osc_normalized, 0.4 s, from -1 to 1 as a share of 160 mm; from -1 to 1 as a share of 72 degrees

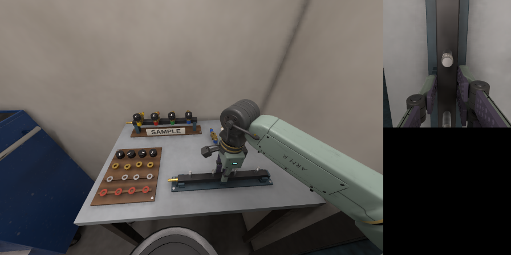R 437 -207 49, 0 0 -100, 97 -23 0, 24. Base. Camera 237 -25 467, 73 -23 -64, -30 -95 0

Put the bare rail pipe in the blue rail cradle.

[-0.002, 0.008, -0.008, 0.004, 0.000, -0.002, 0.40, 0.000, 0.000, 0.000]
